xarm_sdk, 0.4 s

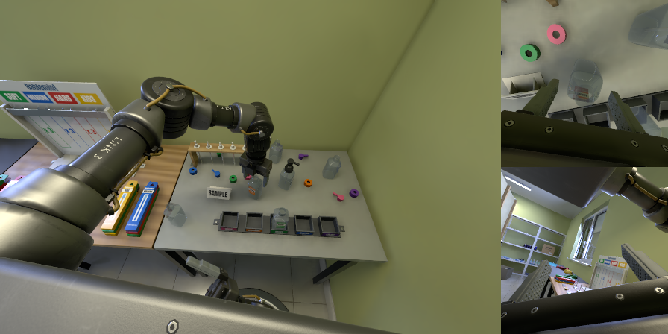R 155 172 265, 14 85 50, 78 -41 47, 110. L 563 61 113, -1 0 -100, -36 -93 0, 78. Base. Head 9 51. Camera 125 12 724, 63 10 -77, 15 -99 0
right.set_servo_cartesian([154.7, 171.7, 264.7, 43.0, -46.5, -151.7])
right.set_gripper_position(850)
left.set_servo_cartesian([563.3, 60.8, 112.6, 179.9, 0.3, -20.9])
left.set_gripper_position(600)
base.move(0.0, 0.0, 0.0)
head.move(8.8, 50.5)

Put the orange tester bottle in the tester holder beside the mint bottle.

right.set_servo_cartesian([154.9, 171.9, 264.6, 43.0, -46.5, -151.6])
left.set_servo_cartesian([562.8, 60.4, 77.0, 180.1, 0.0, -21.1])
left.set_gripper_position(406)
